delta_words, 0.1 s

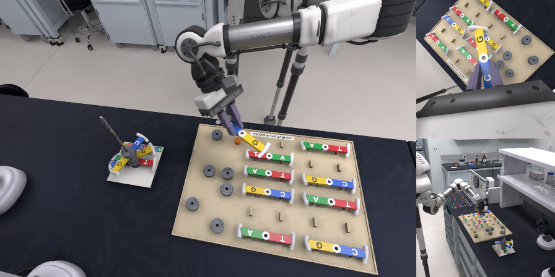R 41 467 327, 40 82 -41, -70 -1 -71, 19. Base. Camera 668, -5 84 53, 100 6 0

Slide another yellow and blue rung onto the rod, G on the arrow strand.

R left 51 up 21 away 5 cw 6 close 9
